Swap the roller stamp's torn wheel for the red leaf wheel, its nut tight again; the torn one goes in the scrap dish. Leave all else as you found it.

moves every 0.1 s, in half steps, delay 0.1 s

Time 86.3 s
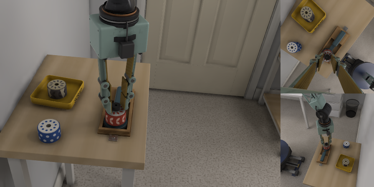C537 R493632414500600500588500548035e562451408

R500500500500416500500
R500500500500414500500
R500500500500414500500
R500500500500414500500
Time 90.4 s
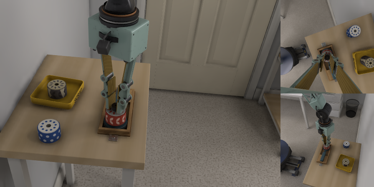C537 R493632414500600500418500557023e562452407

R500500500500586500500
R500500500500584500500
R500500500500584500500
R500500500500584500500
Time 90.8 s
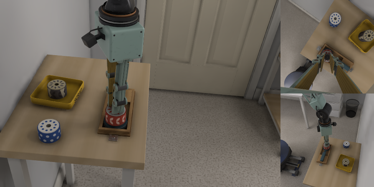C537 R493632414500600500467500594023e562452407

R500500500500586500500
R500500500500586500500
R500500500500586500500
R500500500500586500500
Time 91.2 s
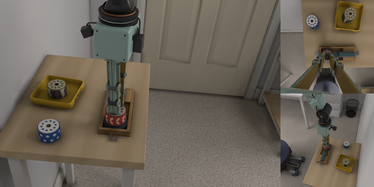C537 R493632414500600500528500596023e562452407

R500500500500586500500
R500500500500586500500
R500500500500584500500
R500500500500584500500
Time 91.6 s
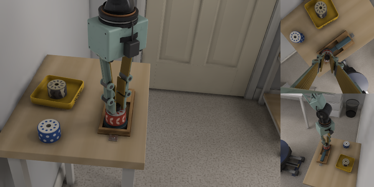C537 R493632414500600500579500561023e562452407

R500500500500586500500
R500500500500586500500
R500500500500586500500
R500500500500586500500
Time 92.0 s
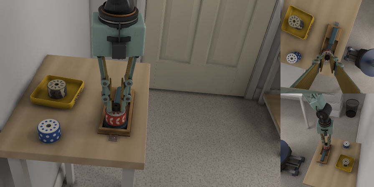C537 R493632414500600500600500503023e562452408

R500500500500586500500
R500500500500584500500
R500500500500584500500
R500500500500586500500
